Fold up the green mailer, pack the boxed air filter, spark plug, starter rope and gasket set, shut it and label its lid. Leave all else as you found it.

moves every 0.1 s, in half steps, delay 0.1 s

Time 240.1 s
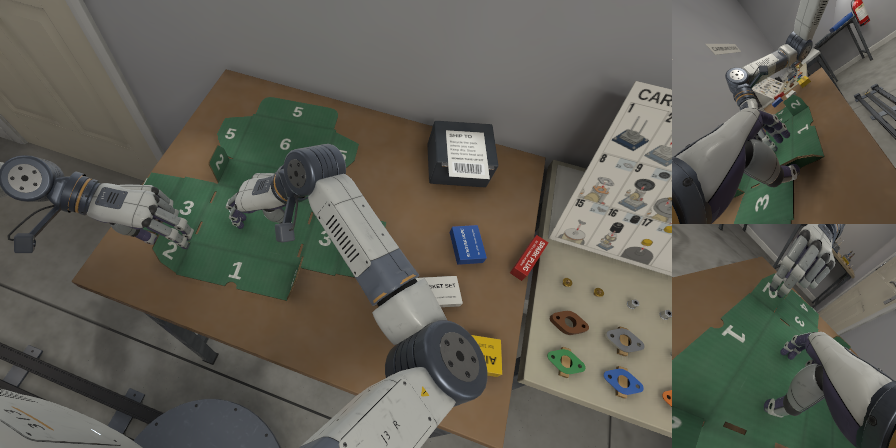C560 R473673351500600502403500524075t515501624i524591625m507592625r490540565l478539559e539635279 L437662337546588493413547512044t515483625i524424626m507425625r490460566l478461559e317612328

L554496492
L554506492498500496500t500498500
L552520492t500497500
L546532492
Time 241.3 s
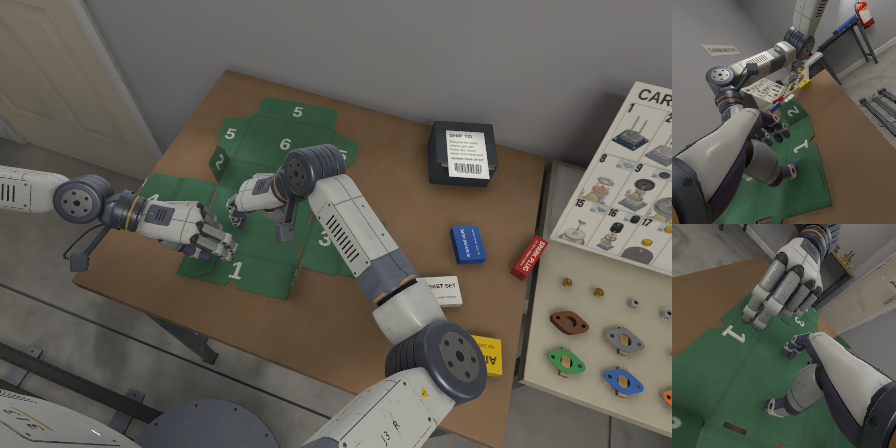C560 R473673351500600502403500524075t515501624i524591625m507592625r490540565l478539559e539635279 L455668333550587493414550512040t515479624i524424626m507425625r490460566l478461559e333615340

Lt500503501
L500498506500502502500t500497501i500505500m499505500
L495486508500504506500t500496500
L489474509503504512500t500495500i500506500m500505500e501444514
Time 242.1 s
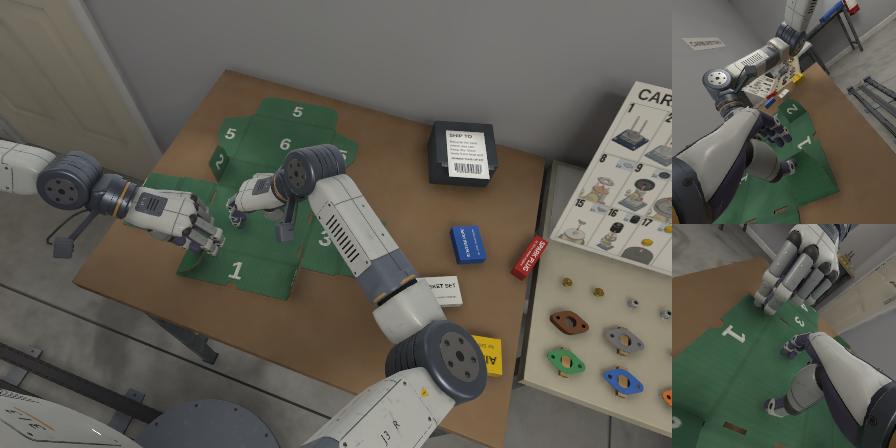C560 R473673351500600502403499524075t515501624i524591625m507592625r490540565l478539559e539635279 L450662334536593497408536518025t515473625i524434626m506433625r490460566l478461559e335600343

L471498510517502535500t500495500i500506500m500505500
L475502510517500533500t500495500i500506500m500505500
L479504508516502529500t500495500i500506500m500505500
L483506507516502523500t500495500i500506500m500505500
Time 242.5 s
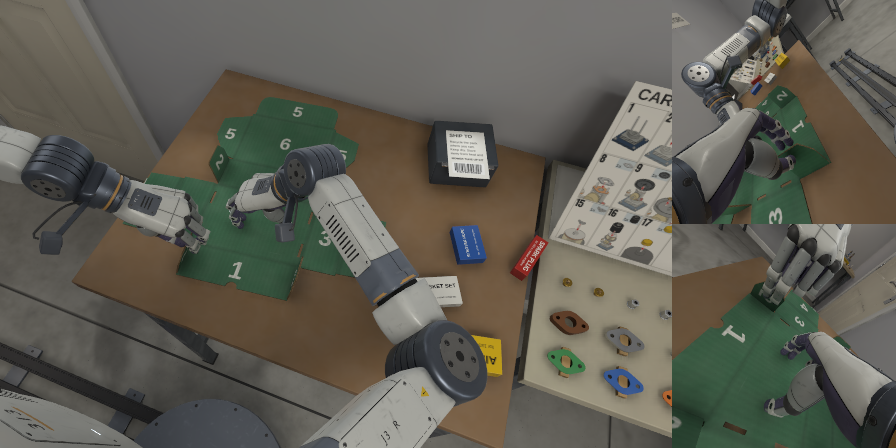C560 R473673351500600502403500524075t515501624i524591625m507592625r490540565l478539559e539635279 L443662336515599508403513522012t515467625i524441626m506440625r490460566l478461559e337588345

L486506505513502517500t500495500i500506500m500505500
L490506505511500511500t500495500i500506500m500505500
L492504507t500495500m500505500
L492504507t500495498i499504498m500502499
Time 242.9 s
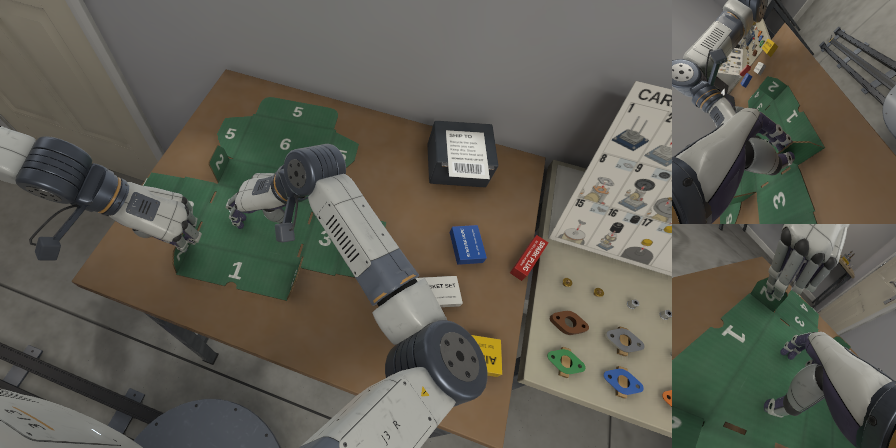C560 R473673351500600502403500524075t515501624i524591625m507592625r490540565l478539559e539635279 L440662337505598517403501523001t515462625i524447626m506446626r490460566l478461559e339585345

L492508507t501485494i497509496m499506496r500500498l501500498
L494508506t503475489i496513494m499510494r500500497
Lt504472487i496515493m499511494r500500497l501500497
Lr500500497
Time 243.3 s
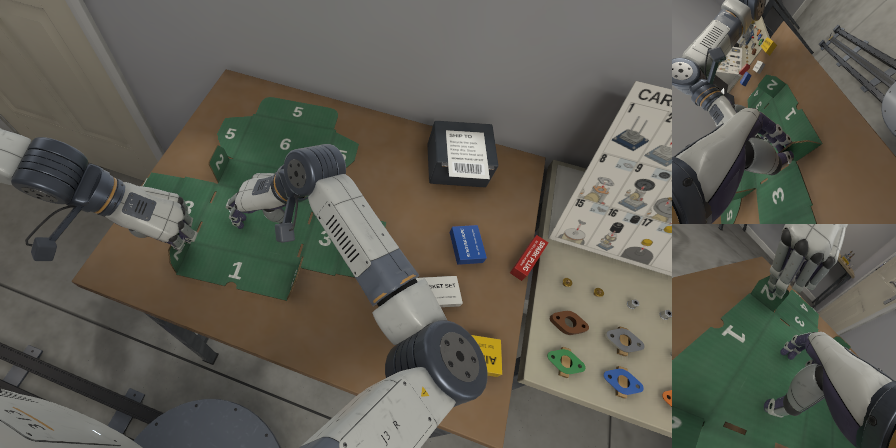C560 R473673351500600502403500524075t515501624i524591625m507592625r490540565l478539559e539635279 L438663337505598517403501523000t515460624i523448626m506447624r490460564l479461557e337585344

Li497516493r500500497l501500498
Lr500500497l500500498
Lr500500497l500500498
L503506508490502505500
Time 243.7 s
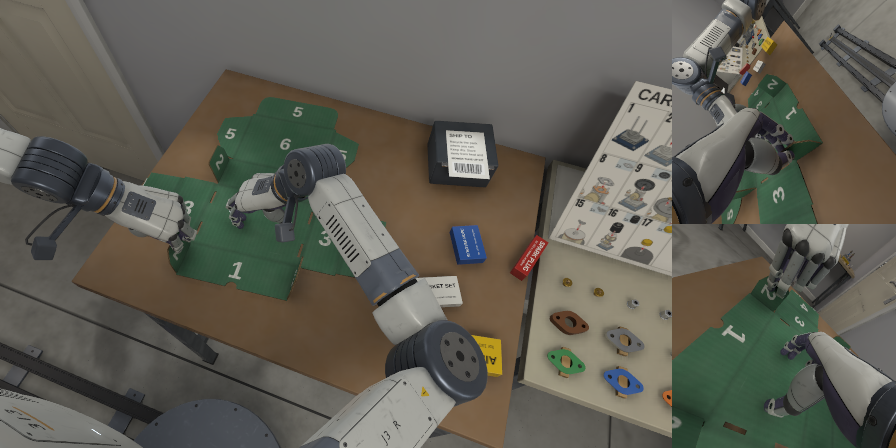C560 R473673351500600502403500524075t515501624i524591625m507592625r490540565l478539559e539635279 L438663337505598517403501523000t516461624i528449625m505448624r490460561l479461555e337585344

L503502518477502508500t502473487r500499497l500499498
L508500525465500511500
L511498531461500511500
L511500531459500509500m500509495r500499498l500499498e521524512
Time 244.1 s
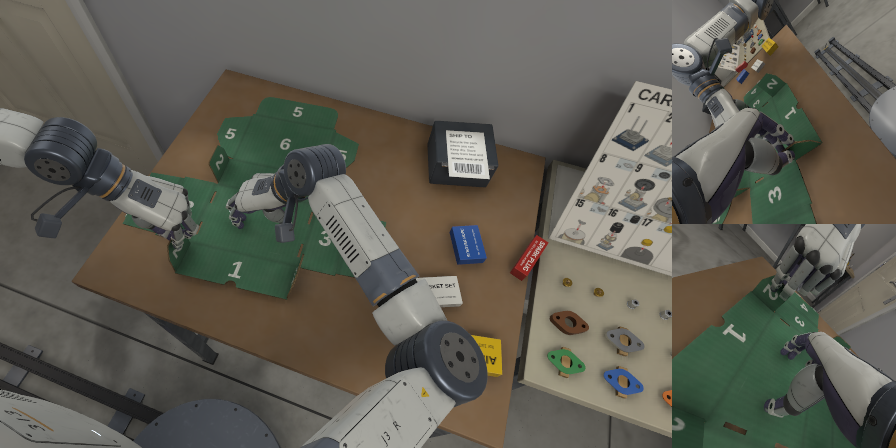C560 R473673351500600502403500524075t515501624i524591625m506592625r490540565l478539559e539635279 L438662339500600502403500523000t517461624i528449626m505448624r490460558l479460553e339584345

L509502533459500509500
L509504535457500509500i491516492r500499499l500499499
L511508533459502509500
L511512533459500509500m499508496r499498499
